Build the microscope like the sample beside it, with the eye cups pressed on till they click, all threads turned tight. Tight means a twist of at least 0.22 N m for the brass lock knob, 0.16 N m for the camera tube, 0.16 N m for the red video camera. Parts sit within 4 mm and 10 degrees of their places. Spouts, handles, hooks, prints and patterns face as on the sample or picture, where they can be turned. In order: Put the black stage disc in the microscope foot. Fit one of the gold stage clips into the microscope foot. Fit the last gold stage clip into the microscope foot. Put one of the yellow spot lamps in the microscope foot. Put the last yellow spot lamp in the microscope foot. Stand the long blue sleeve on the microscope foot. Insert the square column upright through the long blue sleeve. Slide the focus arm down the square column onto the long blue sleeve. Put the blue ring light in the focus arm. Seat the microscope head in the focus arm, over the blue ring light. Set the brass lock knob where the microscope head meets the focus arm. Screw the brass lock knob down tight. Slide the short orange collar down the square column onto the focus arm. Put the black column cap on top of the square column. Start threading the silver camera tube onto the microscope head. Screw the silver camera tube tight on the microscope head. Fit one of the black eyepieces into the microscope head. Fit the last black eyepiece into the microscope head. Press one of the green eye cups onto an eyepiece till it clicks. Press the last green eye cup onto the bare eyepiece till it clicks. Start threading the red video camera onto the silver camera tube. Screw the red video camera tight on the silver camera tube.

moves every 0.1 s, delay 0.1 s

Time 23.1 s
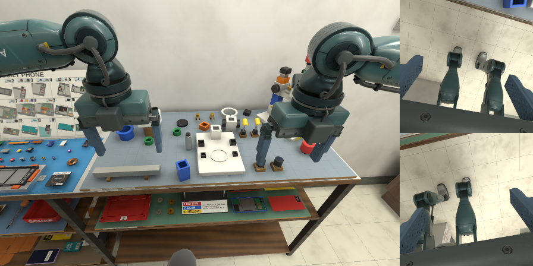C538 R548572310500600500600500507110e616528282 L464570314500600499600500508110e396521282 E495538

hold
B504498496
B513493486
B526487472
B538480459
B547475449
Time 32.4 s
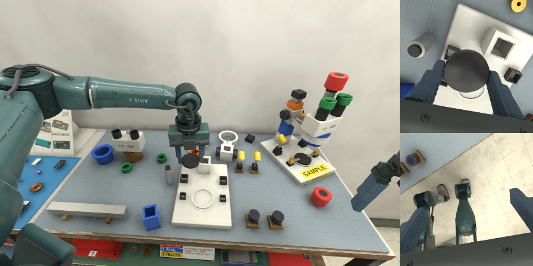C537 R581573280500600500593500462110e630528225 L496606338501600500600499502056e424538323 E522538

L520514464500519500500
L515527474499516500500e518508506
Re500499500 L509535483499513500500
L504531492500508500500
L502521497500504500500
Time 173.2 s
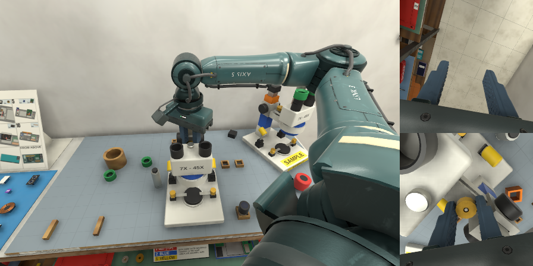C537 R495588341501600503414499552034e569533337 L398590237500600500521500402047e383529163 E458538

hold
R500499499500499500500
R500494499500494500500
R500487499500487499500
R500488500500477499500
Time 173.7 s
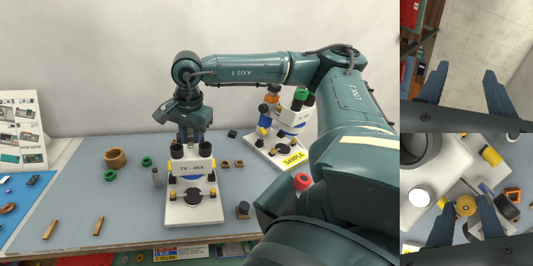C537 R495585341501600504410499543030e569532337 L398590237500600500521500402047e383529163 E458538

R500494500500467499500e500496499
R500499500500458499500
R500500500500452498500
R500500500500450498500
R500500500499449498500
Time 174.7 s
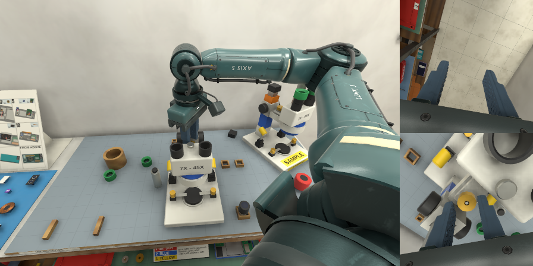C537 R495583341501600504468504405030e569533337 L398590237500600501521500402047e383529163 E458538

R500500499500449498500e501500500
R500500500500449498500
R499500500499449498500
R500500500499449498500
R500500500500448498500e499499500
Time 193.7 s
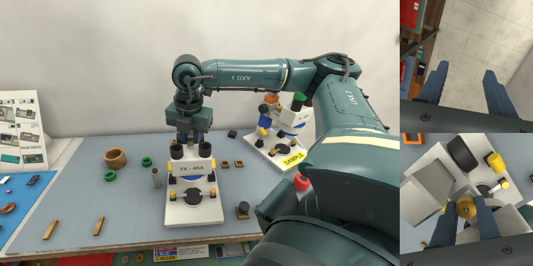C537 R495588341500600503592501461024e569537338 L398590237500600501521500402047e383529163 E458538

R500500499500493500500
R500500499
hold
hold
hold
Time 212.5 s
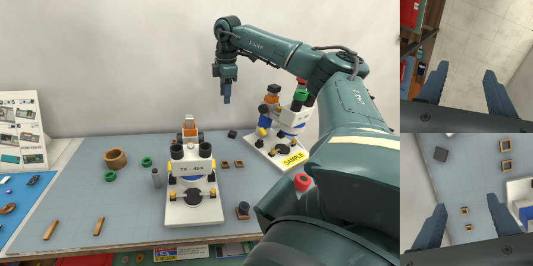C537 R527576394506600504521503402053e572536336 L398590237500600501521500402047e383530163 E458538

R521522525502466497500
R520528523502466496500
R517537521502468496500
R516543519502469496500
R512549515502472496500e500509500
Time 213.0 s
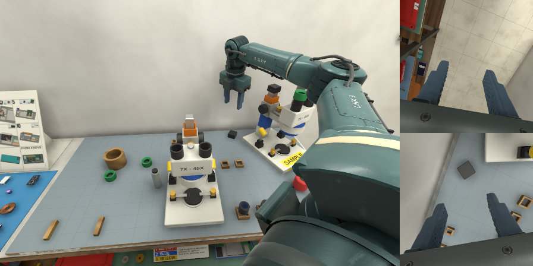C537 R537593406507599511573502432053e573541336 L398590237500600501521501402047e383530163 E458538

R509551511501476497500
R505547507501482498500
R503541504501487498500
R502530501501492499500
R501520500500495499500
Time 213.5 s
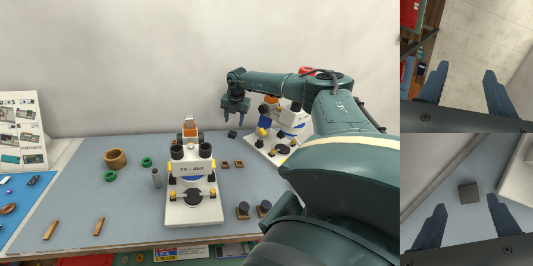C537 R540616409507599515590500457053e571547337 L398590237500600501521500402047e383530163 E458538

R500509500
hold
hold
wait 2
R500507499501503500500
R500515499501506501500
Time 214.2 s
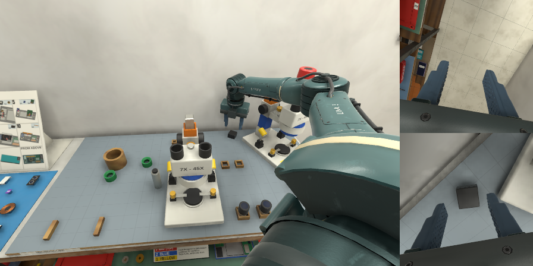C537 R540619409508599515591499458053e571548337 L398590237500600501521500402047e383530163 E458538

R501523500501506501500
R502526501501505500500
R502522502
R501515502
hold
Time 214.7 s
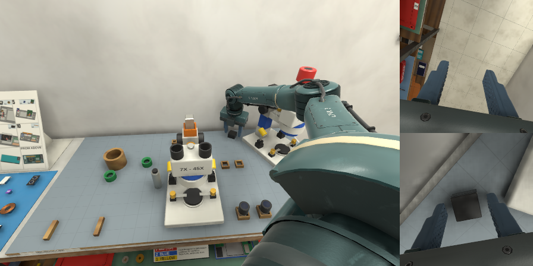C537 R540630410509598516587500451053e568552338 L398590237500600501521500402047e383530163 E458538

hold
R500500500
R500500500500500500466
hold
hold
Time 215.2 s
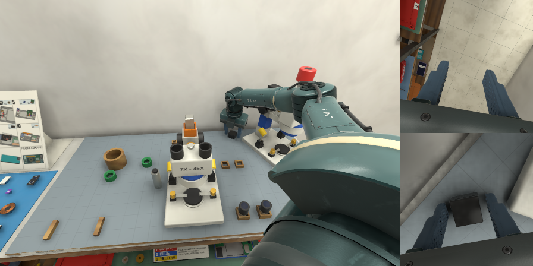C537 R540631410509598516587500451042e567552338 L398590237500600501521500402047e383530163 E458538

hold
hold
hold
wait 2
R500492500
R500484500
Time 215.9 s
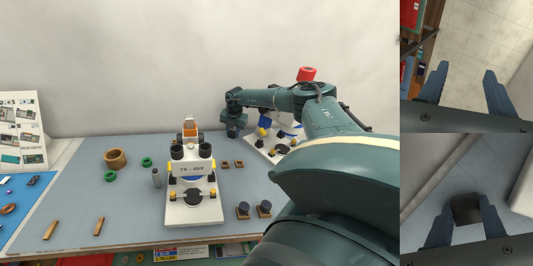C537 R540631410509598516587500451033e568551338 L398590237500600501521500402047e383530163 E458538

R500478500
R499475499
R497471496500499500500
R494468493499498500500
R489465488499496500500
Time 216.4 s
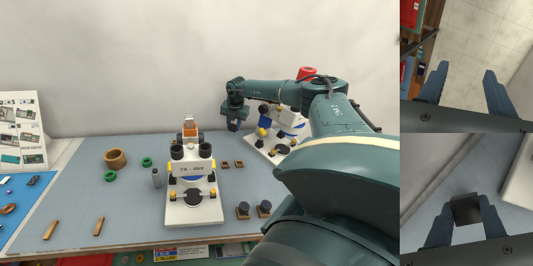C537 R539618408508598516588501452033e572547337 L398590237500600500521500402047e383530163 E458538

R485463482500494500500
R480463474500492500500
R475463469499491500500
R472464467499490500500
R472464466500490500500
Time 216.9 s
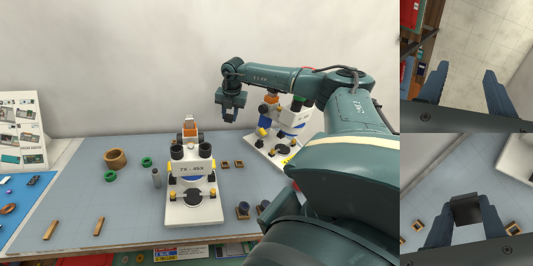C537 R529598396506598517593500464033e578542334 L398590237500600500521500402047e383530163 E458538

R472464466500490500500e503489497
R472464466499490501500
R471464466499490500500
R471464465499490500500
R471464466500490500500
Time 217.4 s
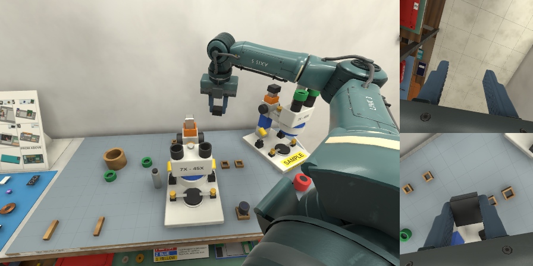C537 R515579378503598518598500482033e577537334 L398590237500600500521500402047e383530163 E458538

R472464466500490500500
R472464466500490500500
R472467466500490500500
R474480468500490500500e482487505
R477494472500491500500e487489503
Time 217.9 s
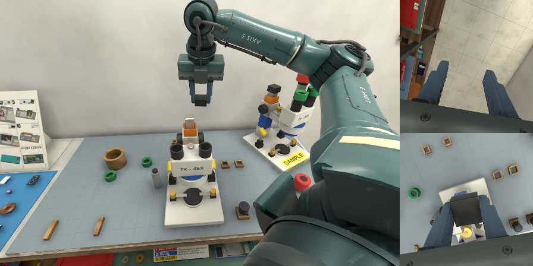C537 R500560360499598519600501501033e568530337 L398590237500600500521500402047e383530163 E458538

R485506483e493496502
R494512493500498500500
R499511498
hold
hold
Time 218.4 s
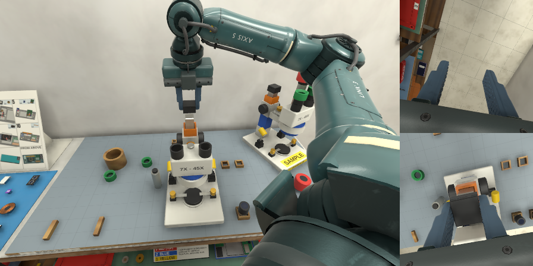C537 R494563353498598520600500507033e567530338 L398590237500600500521500402047e383530163 E458538

hold
R500506501499500501500
R500511501
R500512501
R500510501
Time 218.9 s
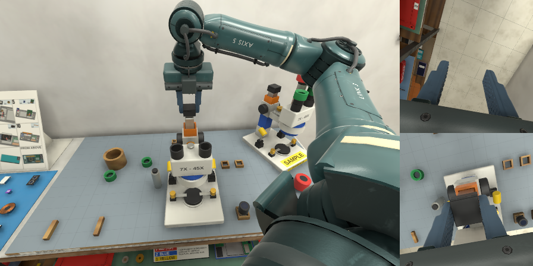C537 R494567354498598519600501507033e567531337 L398590237500600500521500402047e383530163 E458538

R499508500
R500508500
R500507500
R500509500
R500511501
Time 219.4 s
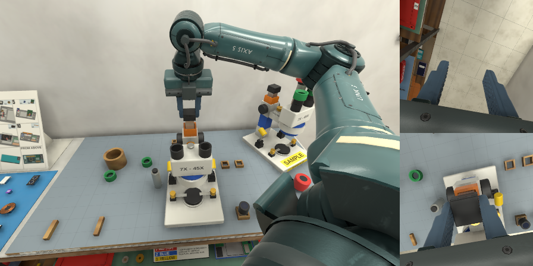C537 R494570354497598519600501507033e568532338 L398590237500600501521501402047e383530164 E458538

R500512501
R500513500
R500513500
hold
hold
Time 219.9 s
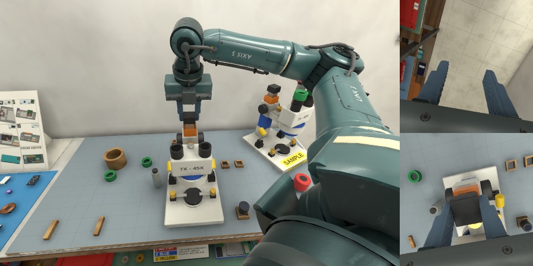C537 R494572354497598520600501507033e568533338 L398590237500600501521501402047e383530164 E458538

hold
R500505501
R501502500498500500510
R501501500499500500509
hold
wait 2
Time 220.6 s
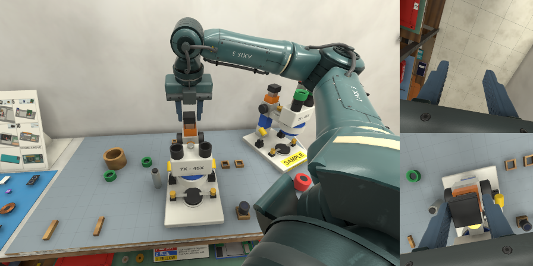C537 R494572354498598519600501507042e568533338 L398590237500600500521500402047e383530163 E458538

hold
R500491499
R500481496499500500508
R502473491499504501500
R505472487498508501500
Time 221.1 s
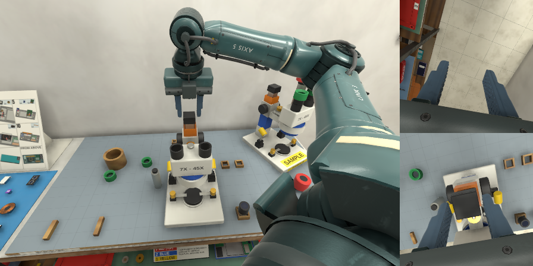C537 R495566352497598518600502505050e568531337 L398590237500600501521500402047e383530163 E458538

R507478484497513502500
R508487483496517502500
R508492483495519502500
R509492483495519502500
R509492482495518502500e507495496
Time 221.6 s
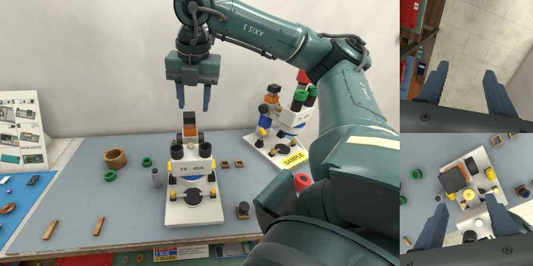C537 R499558343498599512597505475050e570529336 L398590237500600500521500402047e383530163 E458538

R509491482496518501500
R508491482496519501500
R508492483495519501500
R509492483495519500500
R509492483496518500500
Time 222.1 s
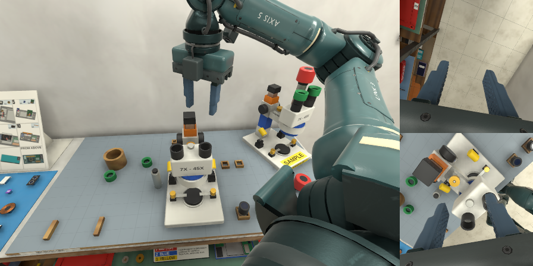C537 R503553334499600505583503444050e572528335 L398590237500600500521500402047e383530163 E458538

R508492484496517500500
R507493486497515500500
R505495490498511500500
R503497493498507500500
hold
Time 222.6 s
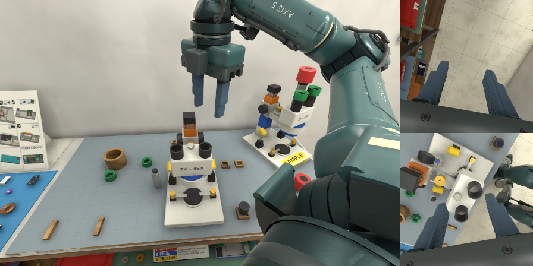C537 R507550327499600500567500426050e574527334 L398590237500600501521500402047e383530163 E458538

hold
hold
B500500497
R500500500 B500500488
B500500475
B500500461
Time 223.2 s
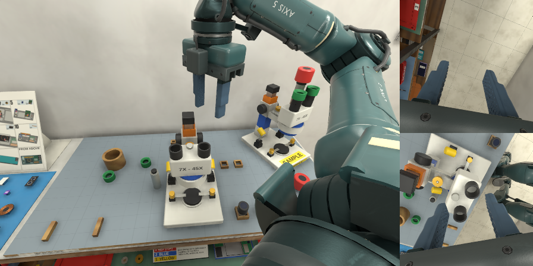C537 R507550327500600500567500425050e576527333 L398590237500600501521501402047e382530165 E458538

B500500449
B500500439
B500500431
B500500427
B500500424
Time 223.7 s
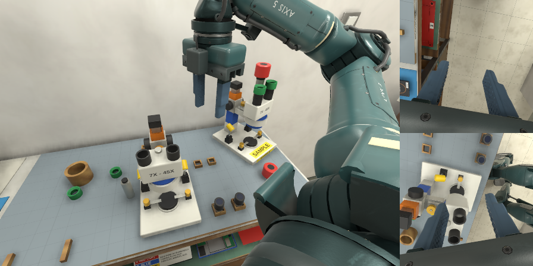C537 R507550327499600500567500425050e577527332 L398590237500600500521500402047e381530167 E458538

B500500424
B500500427
B500500432
B500500439
B500500449
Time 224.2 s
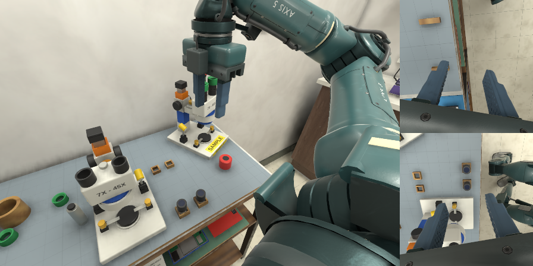C537 R507550327499600500567500425050e577527332 L398590237500600500521500402047e382530166 E458538

B500500460
B500500474
B500500487
hold
hold
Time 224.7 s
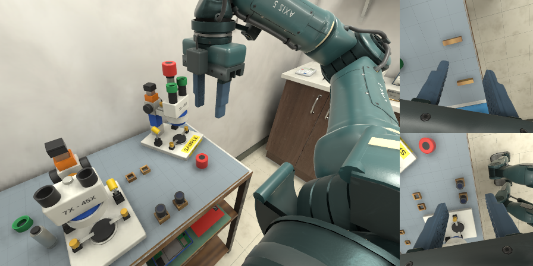C537 R507550327499600499567500425050e574527334 L398590237500600500521500402047e383530163 E458538

hold
hold
hold
E512500
E538500
E572500
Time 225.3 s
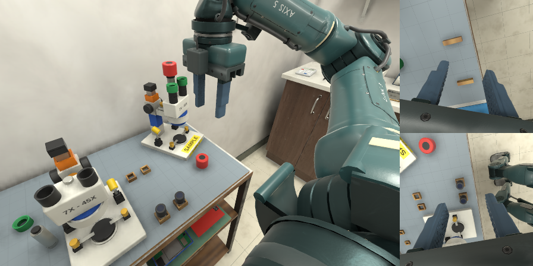C537 R509550327499600500565500424050e577527332 L399590239500600501519500402047e382530166 E459538

E601500
E617500
E614500
E593500
E558500
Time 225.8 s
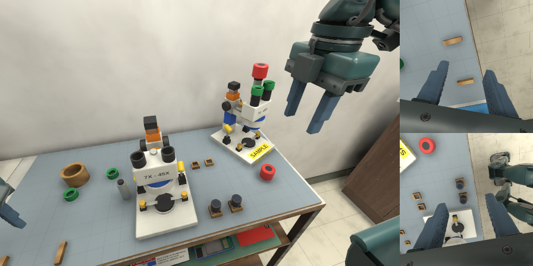C537 R560550309499600500518500402050e621527279 L420590289500600500467500406047e369530234 E490538

hold
hold
hold
hold
hold
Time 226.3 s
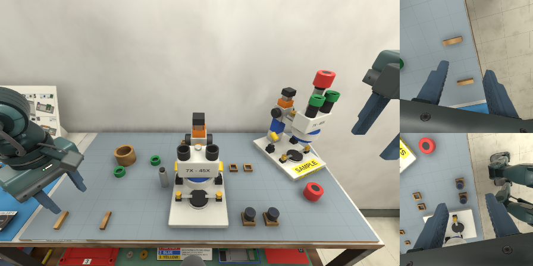C537 R572550299499600500503500400050e627527261 L431590300500600500453500412047e371530253 E498538

hold
L506502506
L513504513
L522507522
L530509530500501500500
L535511534
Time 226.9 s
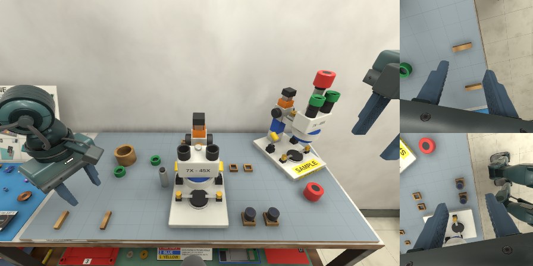C537 R572550299499600500503500400050e627527261 L439593308500600500453500412047e378526266 E498538

L537511536
L537511536e538495542
L537511537501501500500
L537512537
L536512536500501500500
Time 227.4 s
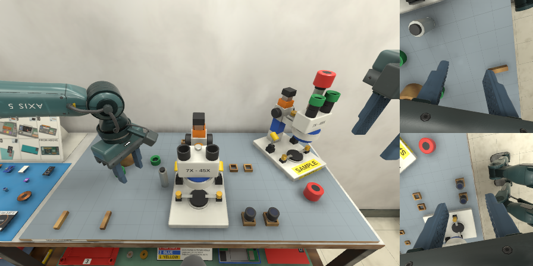C537 R572550299499600500503500400050e627527261 L459600327500600500452500412047e398525288 E498538

L533511533
L527511527
L518512518
L509511510
L503507504
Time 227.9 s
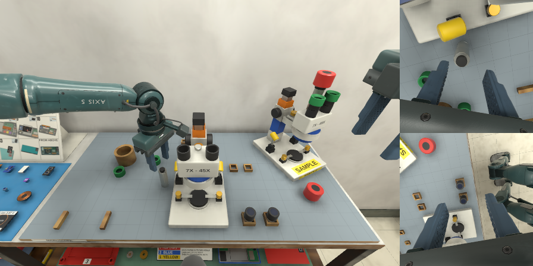C537 R572550299499600500503500400050e627527261 L471606339500600499451499413047e413530297 E498538

hold
hold
hold
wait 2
L499506501
L499513502
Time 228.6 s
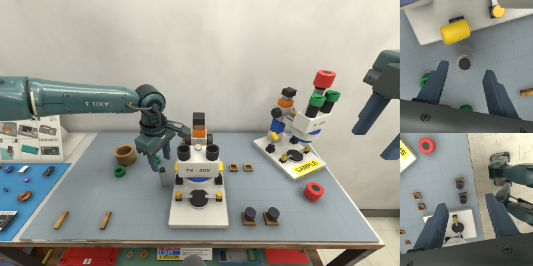C537 R572550299499600500503500400050e627527261 L471607340500600500451500413047e413530298 E498538

L498520502500501500500
L498523502
L499523502
L500520501
L500515500
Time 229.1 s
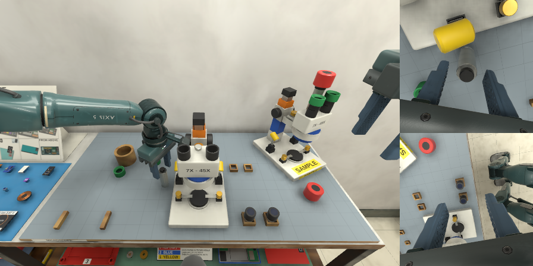C537 R572550299499600500503500400050e627527261 L471618340500600499450500413047e414536299 E498538

L500511500
hold
hold
hold
L500500500500500500466
hold
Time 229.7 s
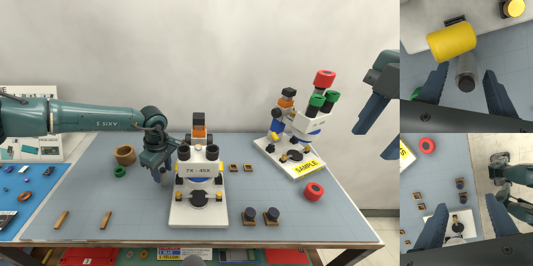C537 R572550299499600500503500400050e627527261 L471621340500600500450500413046e414538299 E498538

hold
hold
hold
hold
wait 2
L500492500
